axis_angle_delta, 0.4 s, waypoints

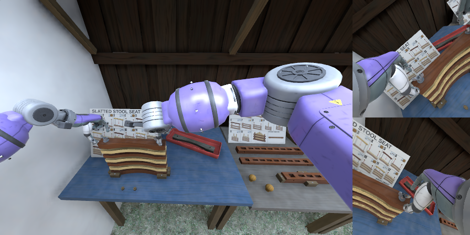R 482 79 1097, 10 3 -99, 99 -9 10, 32, tips 15 14 124, 15 79 125, 7 44 73, -10 40 65. L 485 351 1098, 8 -7 -99, -96 28 -10, 36, tips 15 -12 124, 15 -82 126, 6 -44 73, -10 -40 65. Base. Head 2 33. Camera 100 3 1449, 84 3 -55, 4 -100 0

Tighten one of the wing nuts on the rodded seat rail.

right position: -0.1 0.7 -0.1; rotation: -0.33 -0.87 0.37 2.0; gripper: 3.3; thumb: 0.0 0.0 0.0; index: 0.0 0.1 0.0; middle: 0.0 0.0 0.1; ring: 0.0 0.0 0.0
left position: -0.2 -0.1 -0.3; rotation: -0.24 0.38 0.89 4.5; gripper: 3.7; thumb: 0.0 0.0 0.0; index: 0.0 0.0 0.0; middle: 0.0 0.0 0.1; ring: 0.0 0.0 0.0
base: 0.0 0.0 0.0
